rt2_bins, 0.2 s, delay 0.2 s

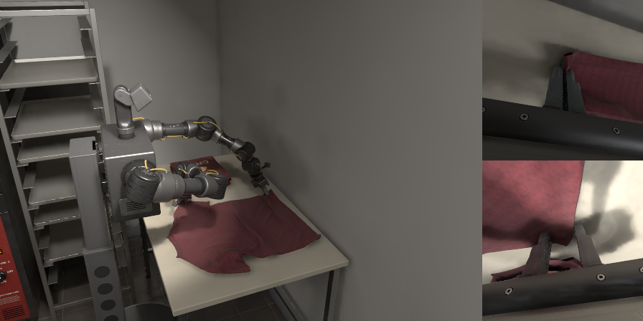R 294 261 18, 14 48 -87, -96 27 0, 33. L 741 200 23, 45 2 -89, 9 -100 2, 3. Base. Camera -16 -1478 1079, 31 85 -43, 94 -34 1

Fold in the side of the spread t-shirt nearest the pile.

0 129 128 128 128 128 128 242 128 128 128 128 128 128 243 128 128 128
